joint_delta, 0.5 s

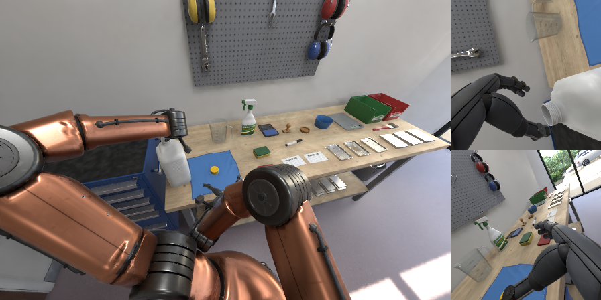R joints -51 70 20 119 54 -100 61, 341 236 186, 69 71 -14, 72 -70 0, 81, tips 13 -31 89, 18 110 89, 4 111 91, -11 111 88. L joints -56 -22 -66 127 -106 57 39, 359 488 303, -14 67 -73, -98 -20 0, 63, tips 12 -2 105, 20 -77 106, 6 -77 105, -8 -34 55. Torso joints 205. Camera 49 43 698, 61 37 -70, 52 -86 0

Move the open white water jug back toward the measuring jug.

Rt500500500i500500499m500500500r500500500 L501502492501489496502500t500500500i500500500m500500500r500500499
